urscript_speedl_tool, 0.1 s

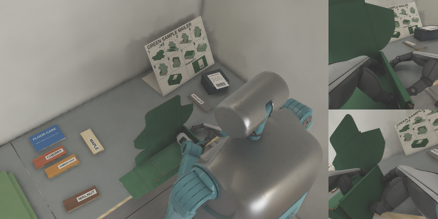R 166 1334 967, -76 34 -55, -60 -6 80, 72, tips 14 3 124, 20 91 125, 5 90 125. L 135 1337 945, 35 87 34, 67 2 -74, 72, tips 15 -3 124, 22 -90 125, 4 -90 125. Base. Camera 2181, 1 75 66, 100 -1 0

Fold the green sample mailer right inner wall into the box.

speedl(in_tool([0.000, 0.000, 0.000, 0.00, 0.00, 0.00]), a=5) # right
rq_move(68) # right
set_thumb([0.000, 0.000, 0.000]) # right
set_index([0.000, 0.000, 0.000]) # right
set_middle([0.000, 0.000, 0.000]) # right
speedl(in_tool([0.000, 0.000, 0.000, 0.00, 0.00, 0.00]), a=5) # left
rq_move(103) # left
set_thumb([0.000, 0.000, 0.000]) # left
set_index([0.000, 0.000, 0.000]) # left
set_middle([0.000, 0.000, 0.000]) # left
set_base([0.000, 0.000, 0.00])
